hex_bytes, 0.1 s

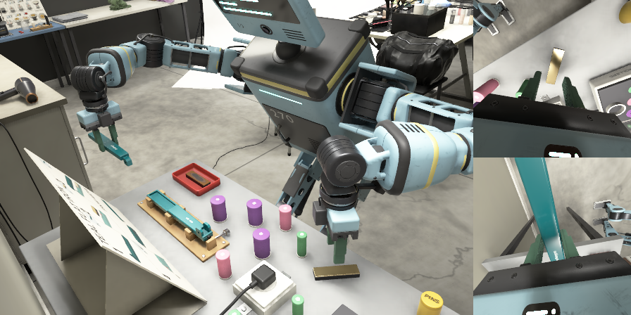R -434 536 1005, 0 100 0, 75 0 67, 33. L 152 572 560, 1 100 0, 3 0 -100, 43. Base. Camera 644, -4 52 85, 100 8 0

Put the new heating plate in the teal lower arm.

800800800800800800FDA80880A844800800800AF0800800800
